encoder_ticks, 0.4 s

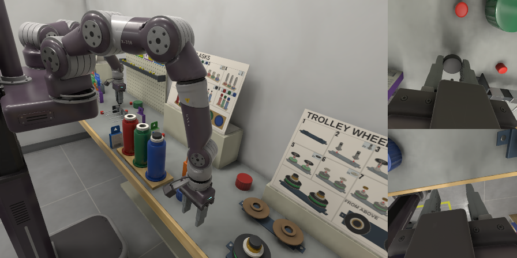R joints 64 62 14 88 0 17 -65, 240 -558 80, 0 1 -100, 0 -100 -1, 50. L joints 35 83 11 42 0 43 -36, 492 490 47, 0 0 -100, -1 -100 0, 34. Torso joints 848. Base. Camera -95 -855 598, 63 63 -46, 74 -66 10
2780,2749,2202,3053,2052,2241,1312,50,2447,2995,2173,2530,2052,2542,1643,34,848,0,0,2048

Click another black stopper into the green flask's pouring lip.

2780,2749,2202,3053,2052,2241,1311,50,2384,2719,2317,2797,2053,2407,1663,24,848,0,0,2048
